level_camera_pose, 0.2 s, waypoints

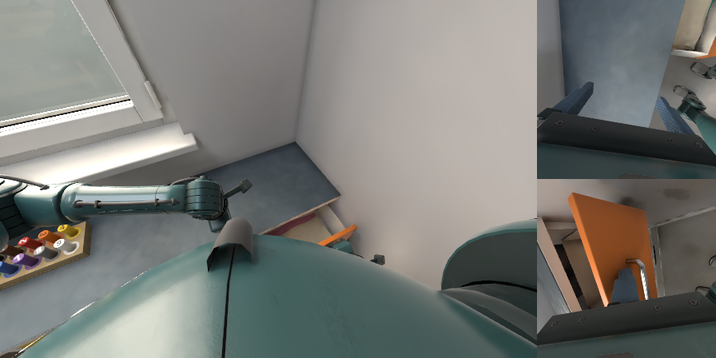R 222 680 219, -11 80 59, 36 59 -73, 0. L -128 498 266, -3 93 36, 34 35 -87, 110. Base. Head -8 52. Camera 1398, 0 79 61, 100 0 0
R555670305489580559536559427000 L468625316497593536534535413110 B500500500 E500500

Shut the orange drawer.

R552670311486574565534566432000
